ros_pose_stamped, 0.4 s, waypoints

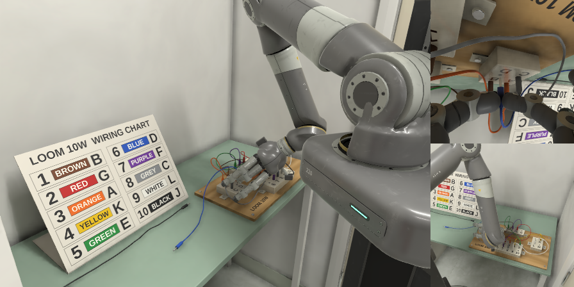R 131 -459 71, 68 -36 -64, 51 86 6, 1, tips 0 -15 158, 30 95 177, 0 10 161, -30 94 176. Base. Camera 464 377 562, -27 -88 -38, -96 29 1
pose: {position: {x: 0.1314, y: -0.4591, z: 0.0707}, orientation: {x: 0.254, y: 0.870, z: -0.085, w: 0.413}}
gripper: {position: 0.0012}
thumb: {thumb_x: 0.0000, thumb_y: -0.0146, thumb_z: 0.1579}
index: {index_x: 0.0303, index_y: 0.0945, index_z: 0.1766}
middle: {middle_x: 0.0000, middle_y: 0.0099, middle_z: 0.1608}
ring: {ring_x: -0.0303, ring_y: 0.0945, ring_z: 0.1764}
base: {forward: 0.0000, left: 0.0000, turn_left: 0.000}

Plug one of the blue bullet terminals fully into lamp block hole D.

pose: {position: {x: 0.1317, y: -0.4592, z: 0.0646}, orientation: {x: 0.254, y: 0.869, z: -0.085, w: 0.416}}
gripper: {position: 0.0000}
thumb: {thumb_x: 0.0000, thumb_y: -0.0093, thumb_z: 0.1541}
index: {index_x: 0.0303, index_y: 0.0939, index_z: 0.1767}
middle: {middle_x: 0.0000, middle_y: 0.0020, middle_z: 0.1560}
ring: {ring_x: -0.0303, ring_y: 0.0938, ring_z: 0.1762}
